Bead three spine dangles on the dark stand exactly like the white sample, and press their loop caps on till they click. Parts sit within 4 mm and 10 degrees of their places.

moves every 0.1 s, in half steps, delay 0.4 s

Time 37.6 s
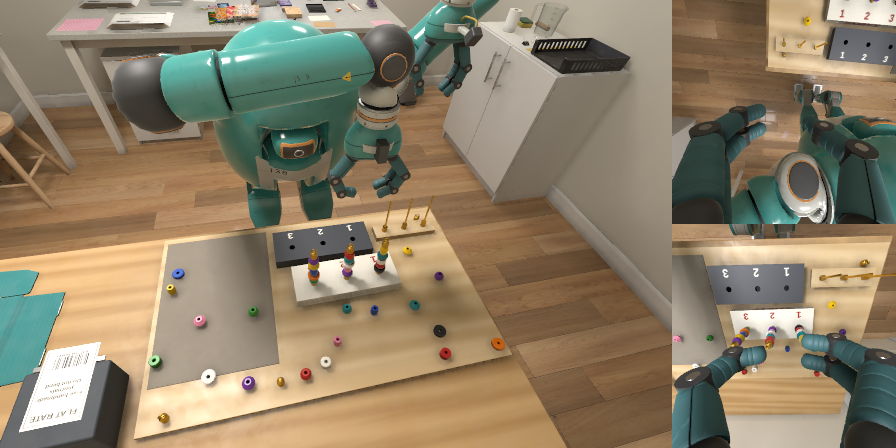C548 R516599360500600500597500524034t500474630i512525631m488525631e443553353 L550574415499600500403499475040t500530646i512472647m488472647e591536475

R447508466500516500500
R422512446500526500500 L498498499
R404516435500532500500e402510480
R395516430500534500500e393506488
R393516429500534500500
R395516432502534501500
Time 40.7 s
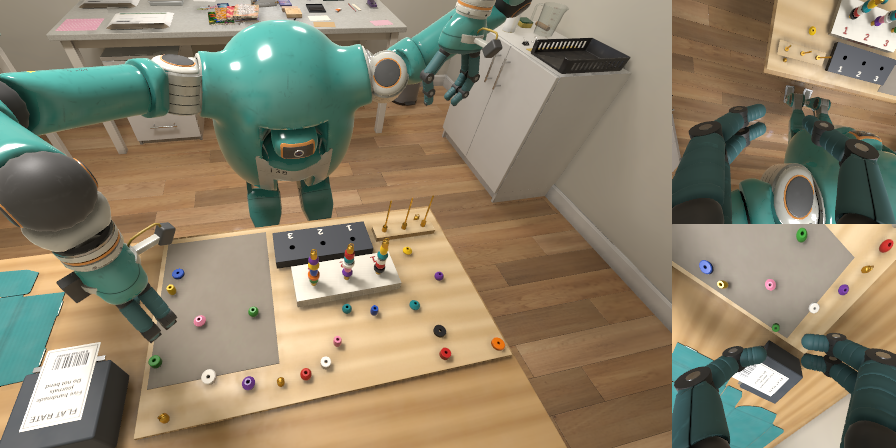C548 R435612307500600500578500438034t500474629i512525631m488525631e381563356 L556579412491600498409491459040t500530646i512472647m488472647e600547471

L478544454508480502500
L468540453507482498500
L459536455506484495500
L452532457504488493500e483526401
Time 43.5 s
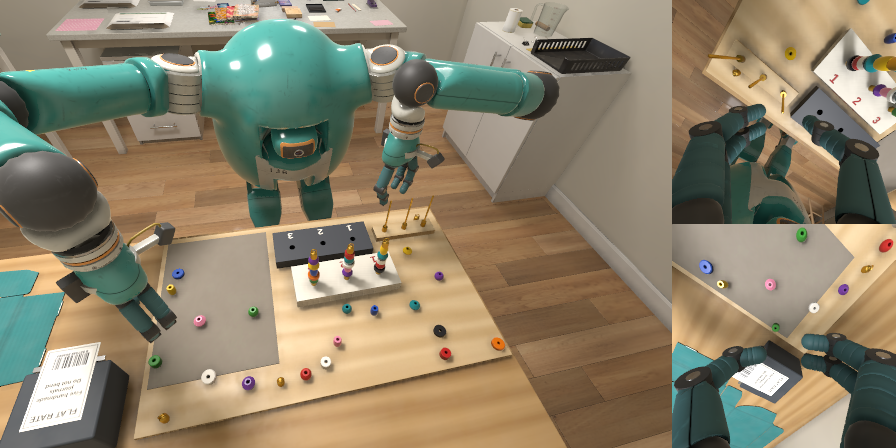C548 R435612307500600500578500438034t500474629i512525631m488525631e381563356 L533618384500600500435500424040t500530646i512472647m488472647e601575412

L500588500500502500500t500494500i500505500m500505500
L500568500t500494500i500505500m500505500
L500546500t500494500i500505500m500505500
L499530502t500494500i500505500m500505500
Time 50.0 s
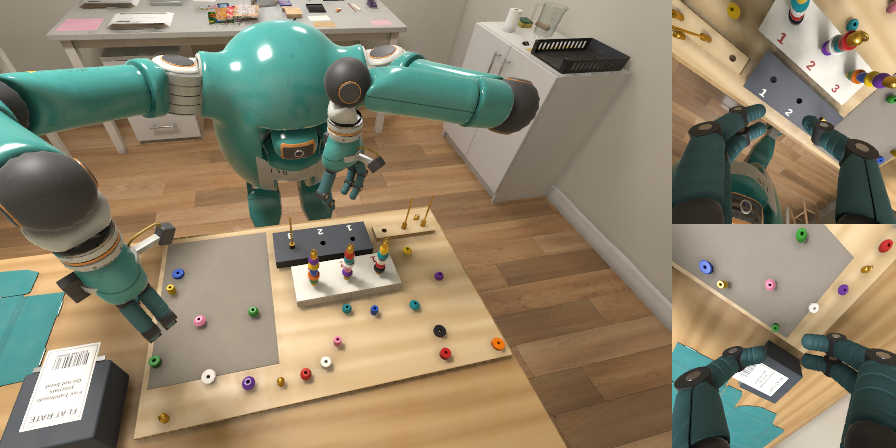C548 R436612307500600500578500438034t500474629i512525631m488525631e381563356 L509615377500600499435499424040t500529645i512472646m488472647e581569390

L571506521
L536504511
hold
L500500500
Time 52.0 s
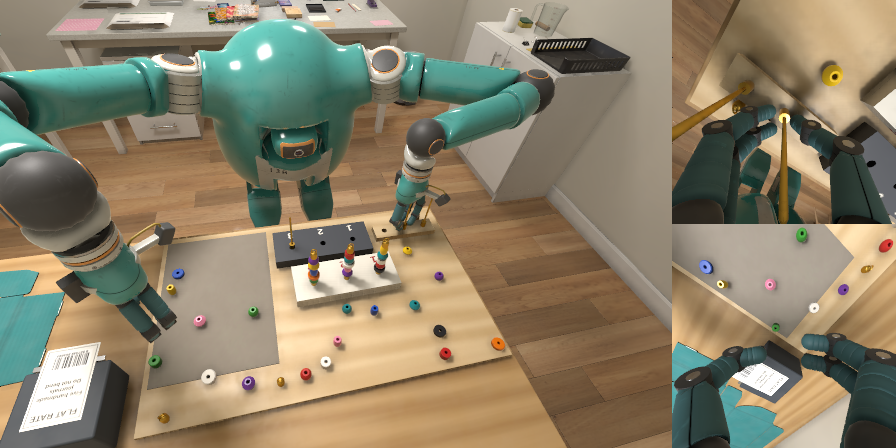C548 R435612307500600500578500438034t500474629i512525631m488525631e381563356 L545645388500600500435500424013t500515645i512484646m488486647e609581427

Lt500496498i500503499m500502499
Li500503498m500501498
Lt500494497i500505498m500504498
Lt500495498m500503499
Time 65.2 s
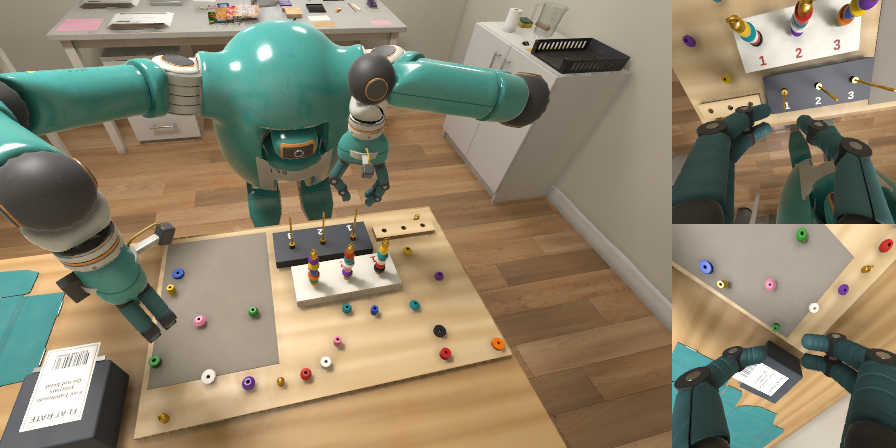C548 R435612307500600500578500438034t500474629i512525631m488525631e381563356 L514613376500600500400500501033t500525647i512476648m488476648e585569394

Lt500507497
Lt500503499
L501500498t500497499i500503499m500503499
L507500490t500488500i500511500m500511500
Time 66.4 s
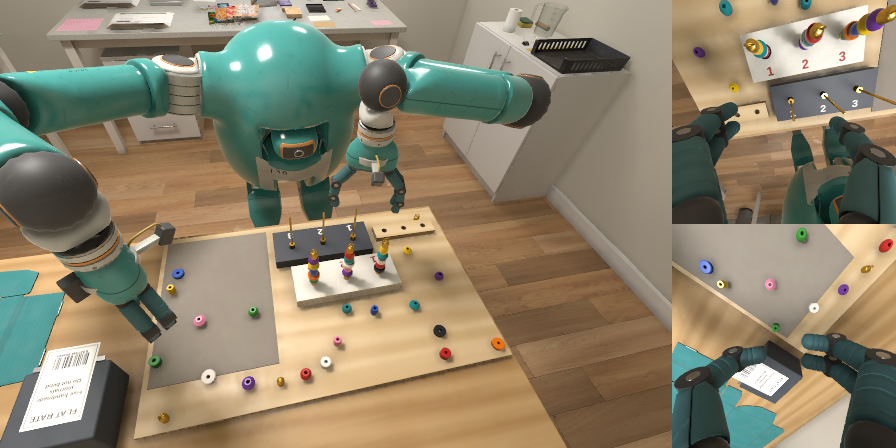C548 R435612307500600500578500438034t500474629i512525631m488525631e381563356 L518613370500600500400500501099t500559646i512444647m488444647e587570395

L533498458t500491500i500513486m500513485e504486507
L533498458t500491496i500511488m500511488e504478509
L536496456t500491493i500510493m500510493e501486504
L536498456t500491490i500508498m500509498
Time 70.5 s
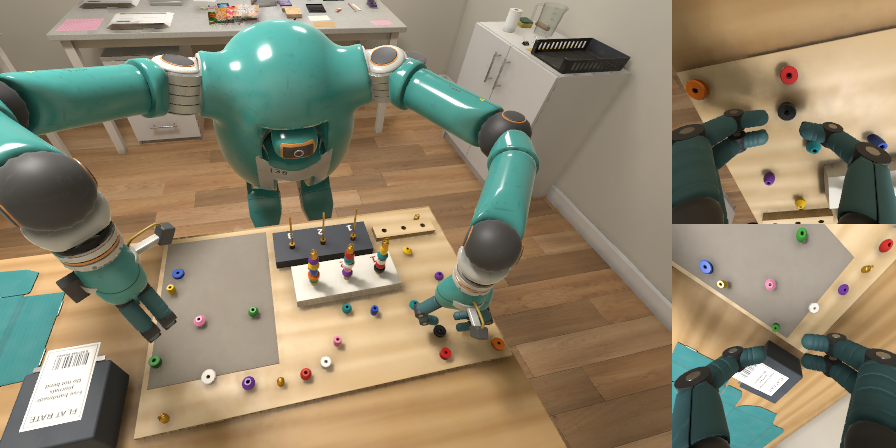C548 R435612307500600500578500438034t500474629i512525631m488525631e381563356 L555646322500600500400500501030t500524630i512477631m488477631e584587391

hold
Lt500497500i500504500m500505500
Li500505500
Lt500496500i500505500m500505500
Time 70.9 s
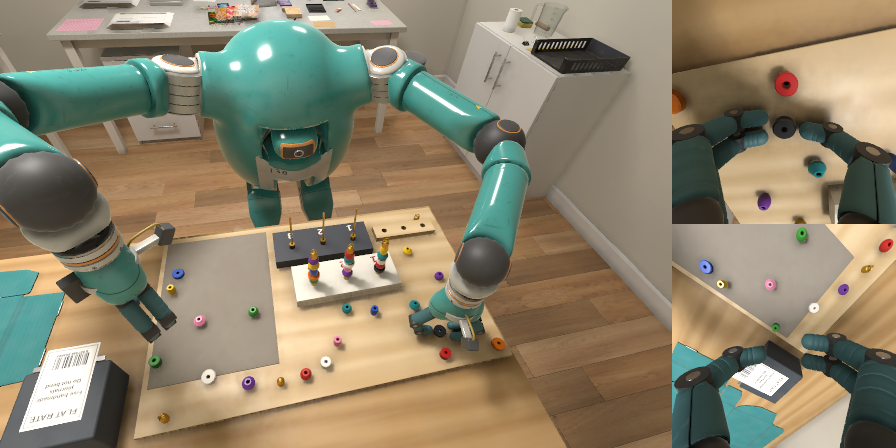C548 R435612307500600500578500438034t500474629i512525631m488525631e381563356 L555653321499600500400499501030t500524629i512477631m488477631e583590390

Lt500497500i500505500m500505500
Lt500497500i500505500m500505500
Lt500497500i500505500m500505500
Lt500497500i500505500m500505500
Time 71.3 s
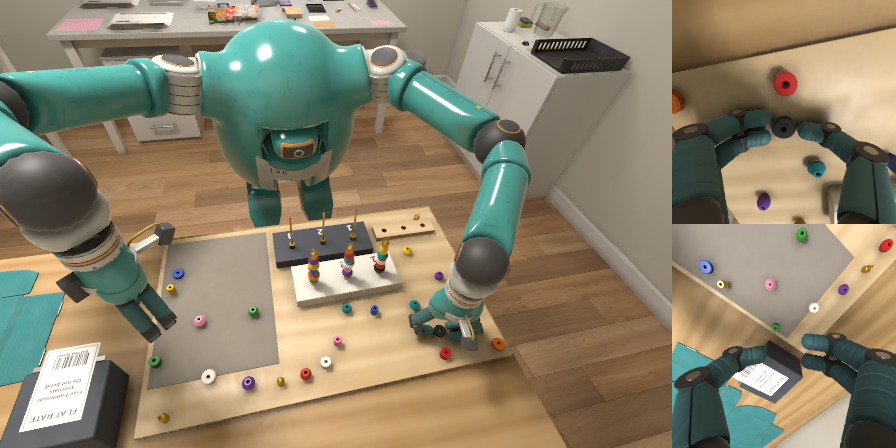C548 R435612307500600500578500438034t500474629i512525631m488525631e381563356 L555653321499600500400499501024t500522629i512480631m488480631e584590390

Lt500501500i500505500m500503500
Lt500500499i500501499m500501499
hold
L500502500
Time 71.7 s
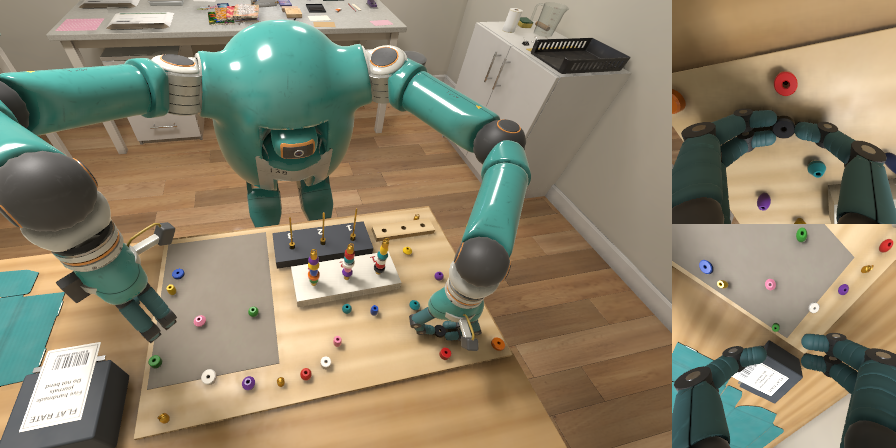C548 R435612307500600500578500438034t500474629i512525631m488525631e381563356 L555653321499600500400499500017t500519630i512485631m488485631e584590390

hold
Lt500498500i500501500m500501500
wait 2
L500494500
L500484500
L499468502
L496454505
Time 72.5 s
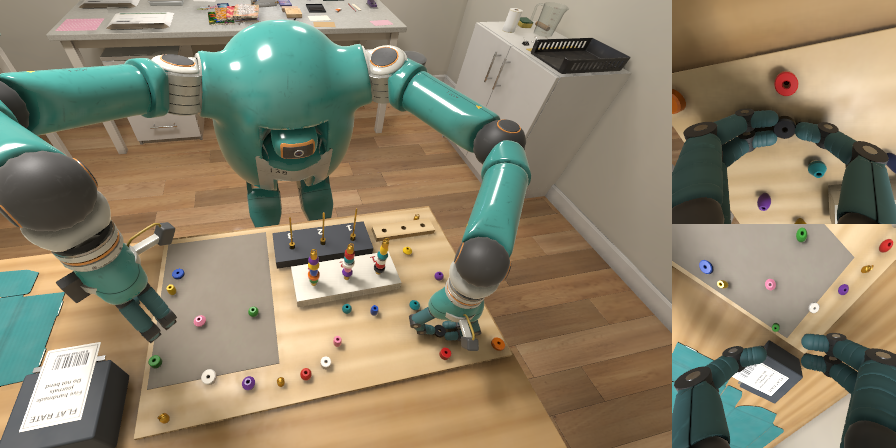C548 R435612307500600500578500438034t500474629i512525631m488525631e381563356 L555653321499600500400499500016t500519629i512486631m488486631e584590391

L484440518500502500500e508464507
L471432535500504500500
L458424552500506500500
L451420563502506501500
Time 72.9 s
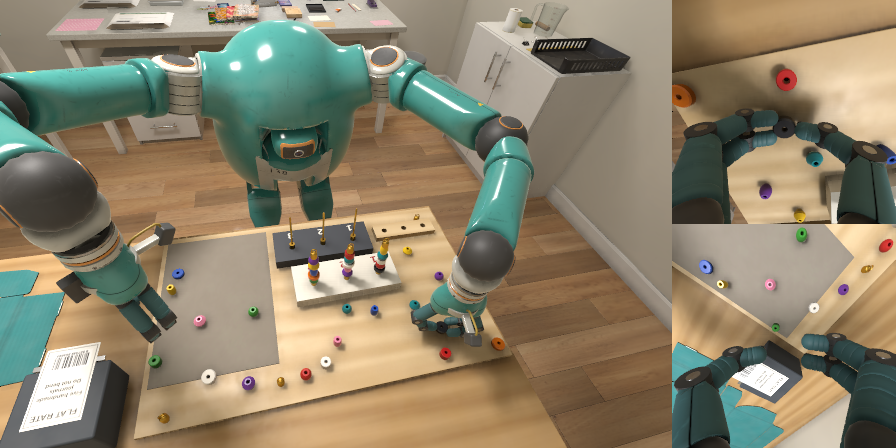C548 R435612307500600500578500438034t500474629i512525631m488525631e381563356 L555648322500600500400500500016t500519630i512486631m488486631e584589391

L447414566500506500500
L447418568502506501500
L447430568502506501500
L447446568502506501500
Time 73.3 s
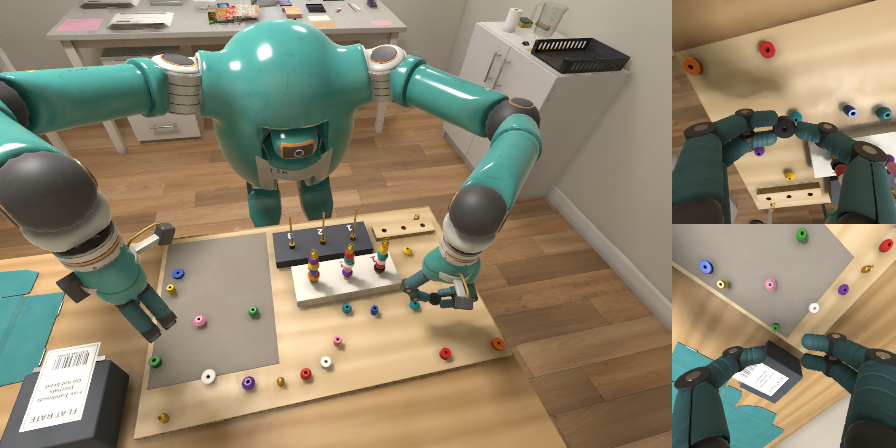C548 R435612307500600500578500438034t500474629i512525631m488525631e381563356 L548633331500600499400500504016t500519630i512486631m488486631e587581394

L440466576501508502500
L431482588501508502500e499478504
L425490593502508501500
L428494591502508501500
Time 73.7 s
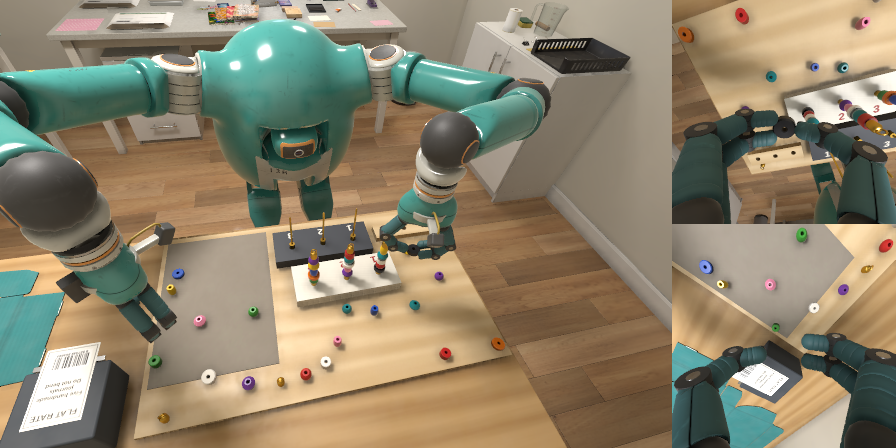C548 R435612307500600500578500438034t500474629i512525631m488525631e381563356 L537616345500600499400500509016t500519630i512486631m488486631e589573397

L440502576502508501500
L456508558502506501500
L475506530
hold
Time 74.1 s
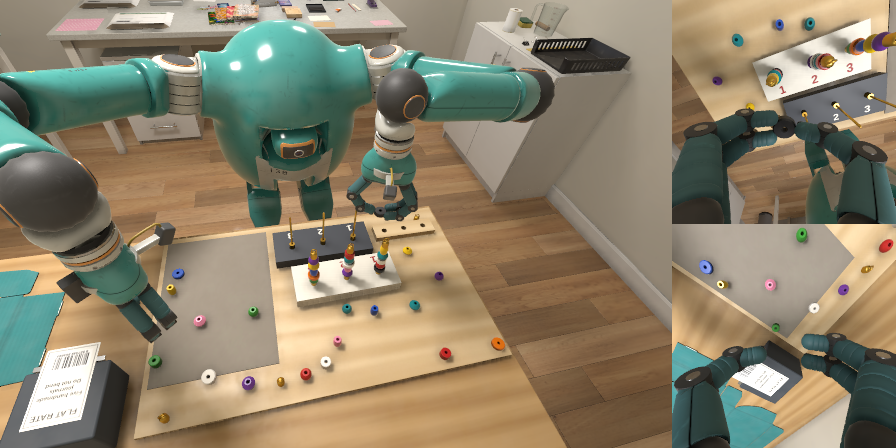C548 R435612307500600500578500438034t500474629i512525631m488525631e381563356 L522612365500600499401500515016t500519630i512486631m488486631e589568397

hold
hold
L501520498507500504500
L501540498515500506500
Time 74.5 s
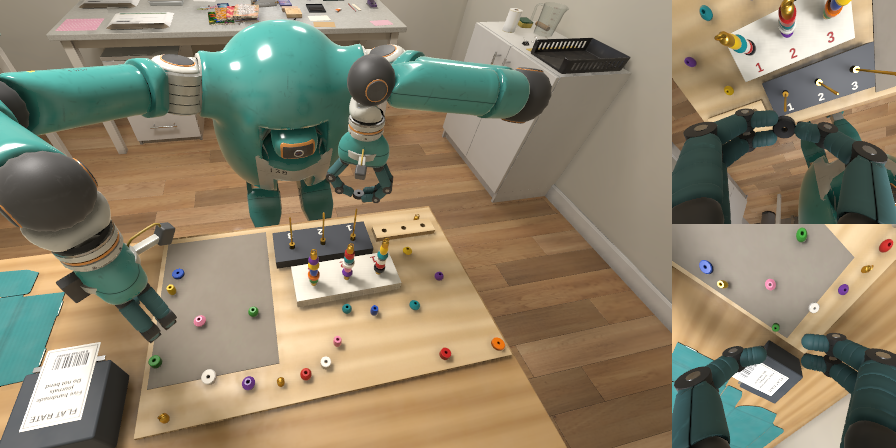C548 R435612307500600500578500438034t500474629i512525631m488525631e381563356 L514613375500600500402500518016t500519630i512486631m488486631e586567395

L501540498513500506500
L501530498508500502500
L500522500504500501500
L500520500
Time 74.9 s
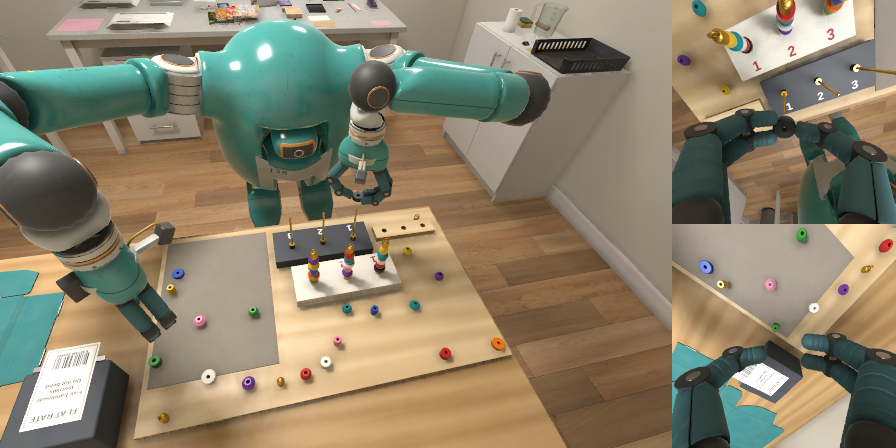C548 R435612307500600500578500438034t500474629i512525631m488525631e381563356 L514616375498600504402498518016t500519630i512486631m488486631e586569394

L500522500
L500528500
L500540500e504514501
L502552501
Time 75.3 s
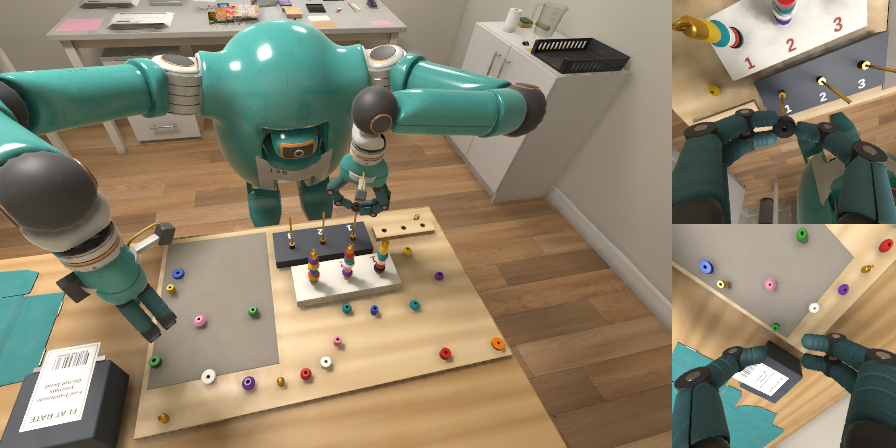C548 R435612307500600500578500438034t500474629i512525631m488525631e381563356 L514622375496599509402495518016t500519630i512486631m488486631e586574394

L502560501
L500562500
L500548500
L500530500
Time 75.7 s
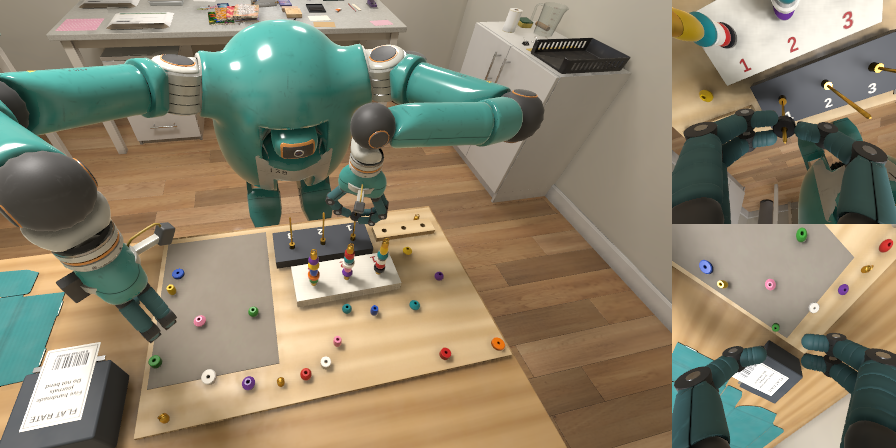C548 R435612307500600500578500438034t500474629i512525631m488525631e381563356 L514630375496599509402495518016t500519630i512486631m488486631e587577394

L500516500
hold
hold
hold
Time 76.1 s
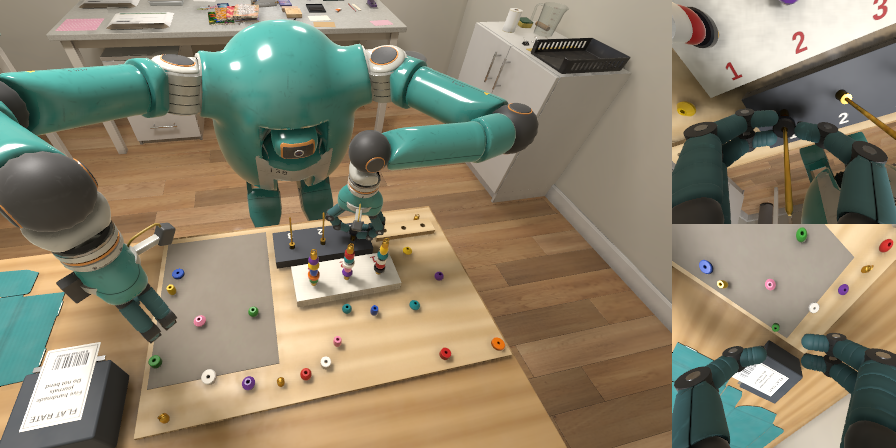C548 R435612306500600500578500438034t500474629i512525631m488525631e381563356 L514641375496599509402494518016t500519630i512486631m488486631e587583394

L500500500t500499500
R504502499 Lt500500499i500501500m500501500
R524514497 L500498500t500502500i500498500m500498500
R547528495 L500492500t500503500i500497500m500497500
R576544491 L500472500t500504500i500495500m500495500
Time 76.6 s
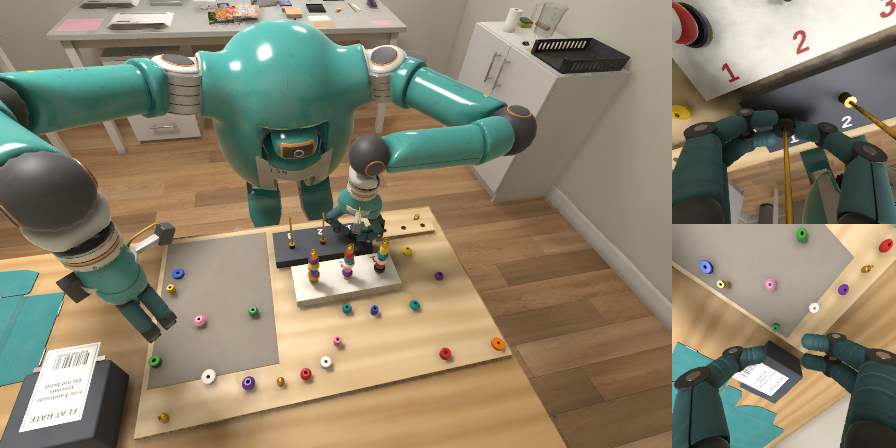C548 R435612307500600500578500438034t500474629i512525631m488525631e381563356 L514642375496599509402494518016t500519630i512486631m488486631e588585394

R593554488 L501448498t500508501i500490500m500490500
R603558488 L502420499498500499500t500506501i500490500m500490500
R605560489e590522470 L509402496494500498500t500504500
R603558488e592524477 L519418493495500496500t500501499
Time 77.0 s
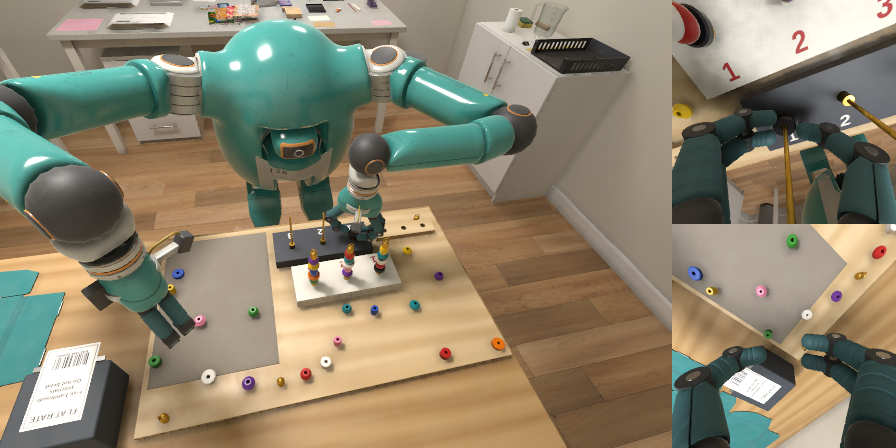C548 R443616306500600500578500438034t500474629i512525631m488525631e384564354 L514641375496599509402494518020t500521630i512484631m488484631e587584394

R606556487 L533444487495500496500t500500499
R601558488498502499500 L562468474494500498500
R600556487 L590482464494500498500m500500499
R579544492 L604488457496500499500e547494560
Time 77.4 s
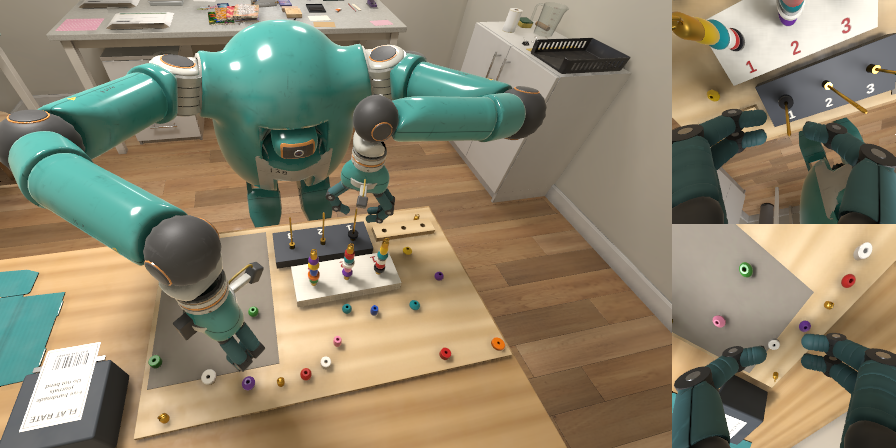C548 R465629303500600501578501438034t500474629i512525631m488525631e402570346 L516623374497600506402496518036t500528630i512475631m488474631e588576395

R556532493 L609490455495500496500e540492555
R526516495 L609490455
L609490455
R500500500 L609490455
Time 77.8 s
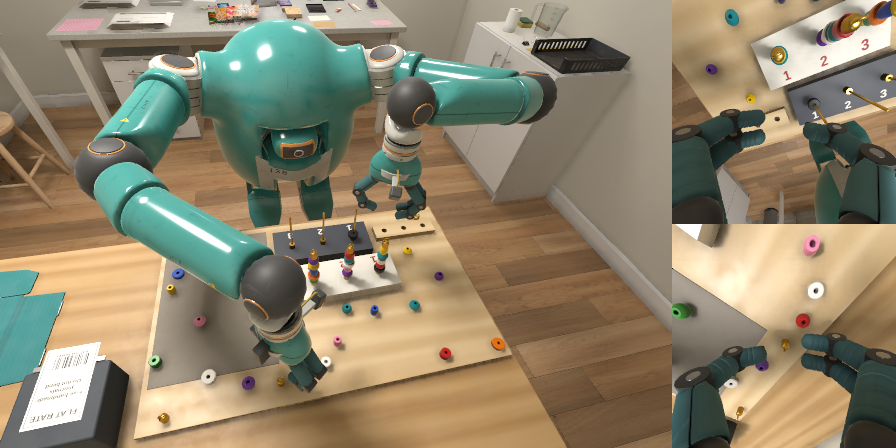C548 R487641300500600501578501437034t500474629i512525631m488525631e424578344 L531617368498600502402498518037t500528629i512474631m488474631e594572402

L607490454
L607488454
L602490457
L582492468501500498500
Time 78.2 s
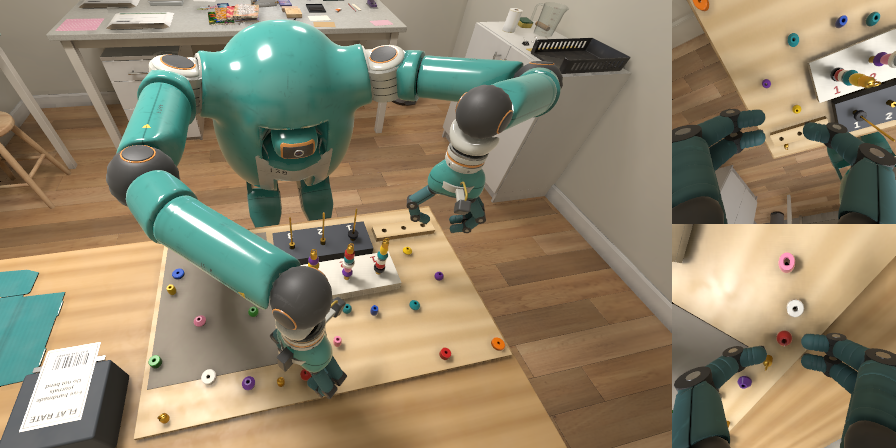C548 R492644300500600500578500437034t500474629i512525631m488525631e433581344 L555615357499600500402499518037t500528629i512474631m488474630e601571413

L559494477
L529496486
L507500496
hold
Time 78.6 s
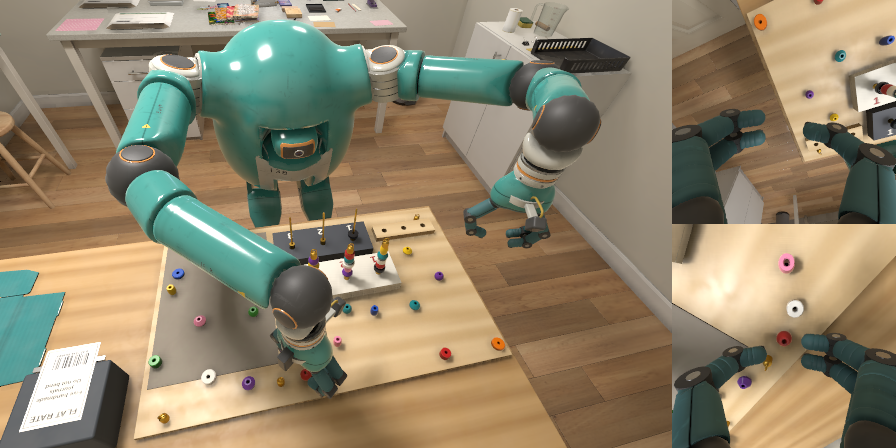C548 R492644300500600500578500437034t500474629i512525631m488525631e433581344 L578612347499600500402499518037t500528629i512474631m488474630e603572416

hold
hold
hold
R500520500t500504500i500495500m500495500
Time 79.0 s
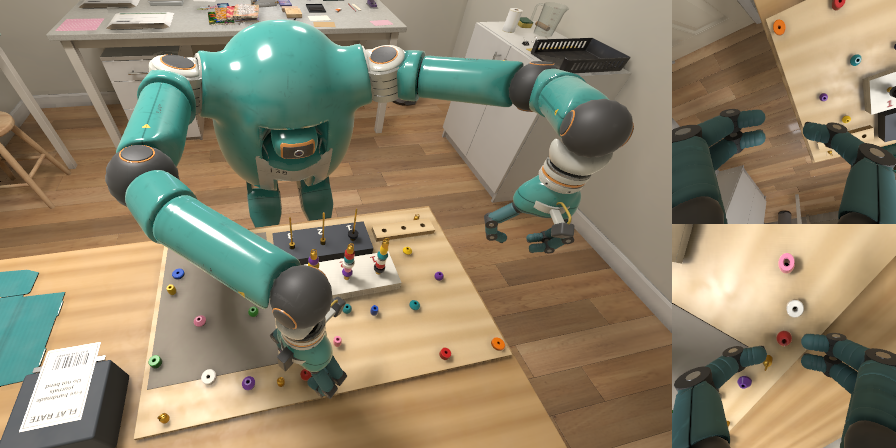C548 R492644300500600500578500437034t500474629i512525631m488525631e433581344 L583612345500600500402500518037t500528629i512474631m488474630e602572415

R498540499
R498542499t500504500i500495500m500495500
R500530500t500503500i500495500m500495500
R502516501t500503500i500495500m500495500
Ri500495500m500495500
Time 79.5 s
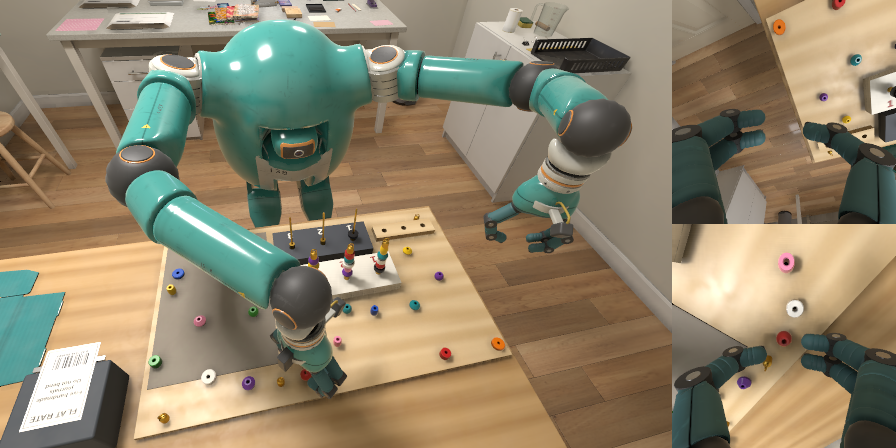C548 R492646300500600500578500437033t500474630i512524631m488524631e433582344 L583612345500600500402500518037t500528629i512474631m488474630e603572415

Rt500503500i500495500m500495500
Rt500504500i500495500m500495500
Rt500504500i500495500m500495500
Rt500504500i500495500m500495500
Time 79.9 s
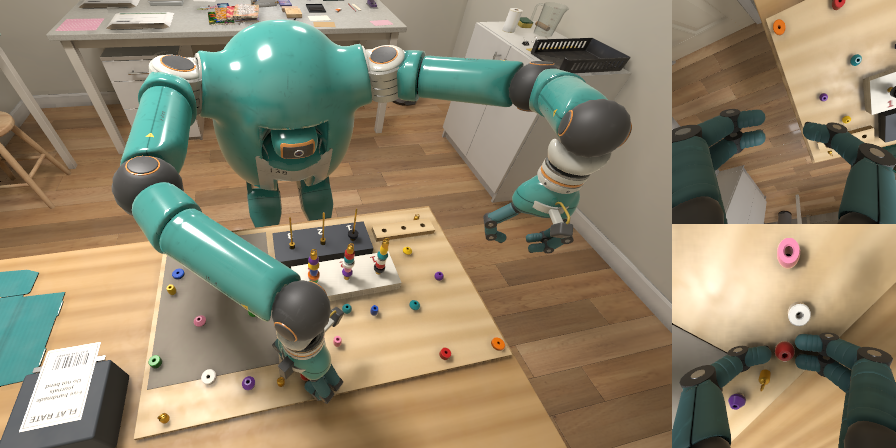C548 R492653300500600500578500437022t500479630i512518631m488518631e433586344 L583612345500600500402500518037t500528629i512474631m488474630e603572415

Rt500500499i500499499m500499499
Rt500501498i500499498m500498498
R500498500
R500492500t500503499i500498499m500498499
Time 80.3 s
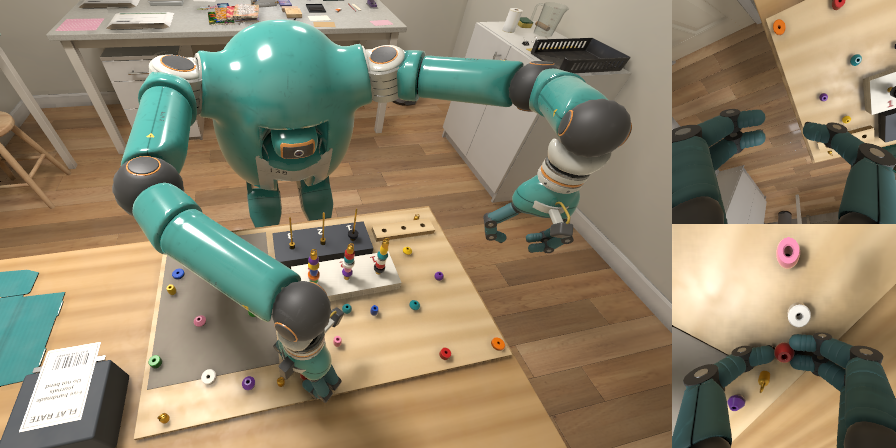C548 R492653300500600500578500437013t500482630i512513631m488513631e433586344 L583612345500600500402500518037t500528629i512474631m488474630e603572415

R500482500
R501466504e498474499
R503450511
R509436532
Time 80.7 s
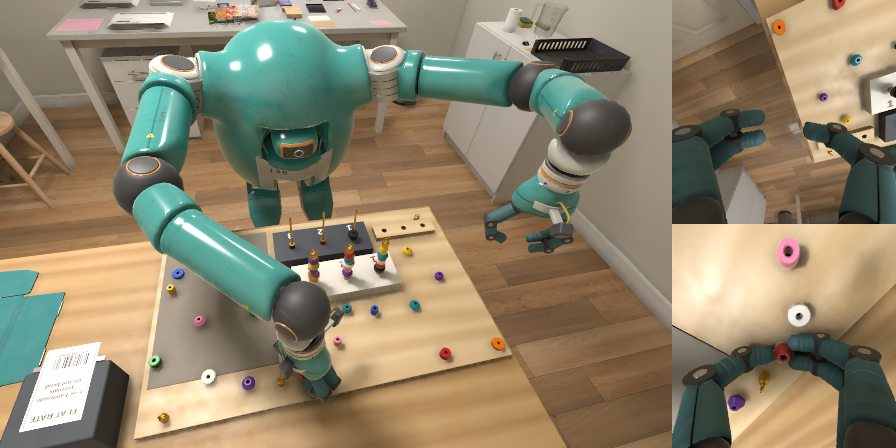C548 R492653300500600500578500437012t500482629i512512630m488512630e433586344 L583612345500600500402500518037t500528629i512474631m488474630e603572415

R517432557
R523424578
R526420589
R526420595e493446508
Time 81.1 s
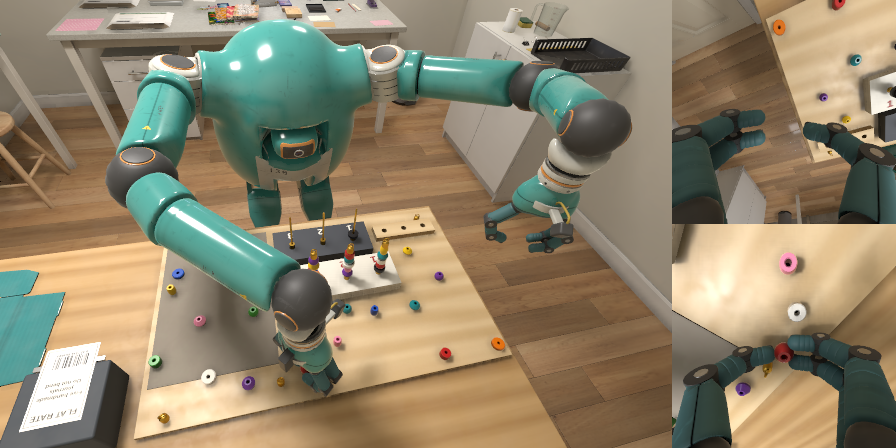C548 R492645301500600500578500437012t500483630i512512630m488512631e432581344 L583612345500600500402500518037t500528629i512474631m488474630e602571415

R528422598e505444510
R530438598
R531456601
R535470610
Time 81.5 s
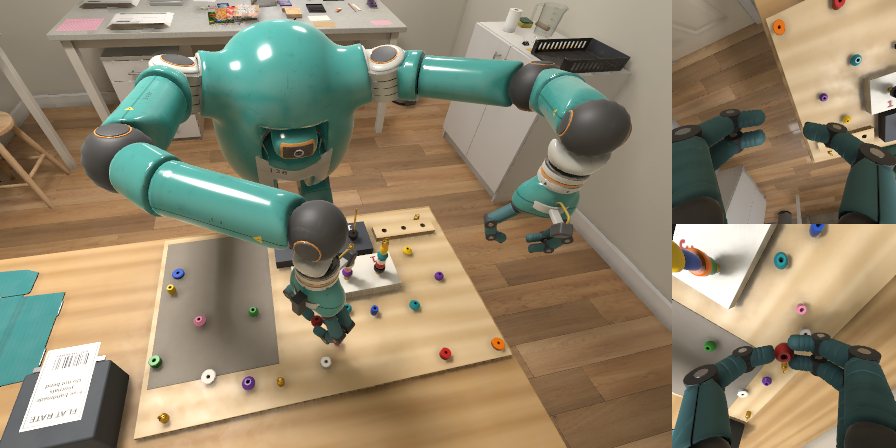C548 R497629316500600499578499437012t500483630i512512630m488512631e428572345 L583612345500600500402500518037t500528629i512474631m488474630e603572415

R537480617e532474513
R538488621e543474517
R536496619e547480518
R529504600
